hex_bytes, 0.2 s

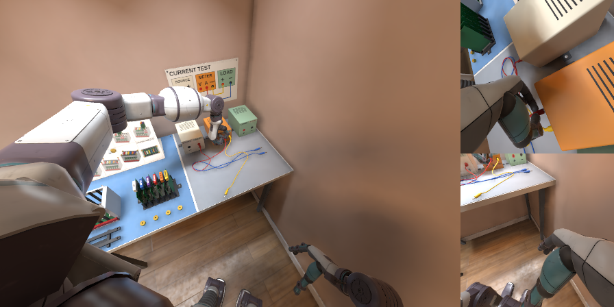R 255 745 53, -54 82 -19, 25 37 90, 119, tips 21 -14 152, 30 130 154, 6 130 154. L -29 662 679, 61 78 17, 59 -59 55, 0, tips 23 -45 133, 27 -70 135, 9 -56 79. Base. Head 19 49. Camera 724, 0 76 65, 100 0 0

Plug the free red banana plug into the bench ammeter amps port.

8008008008008008000008008008008008008008008008008107E98257FD815813FFF800800800800800800800800800800800800800800
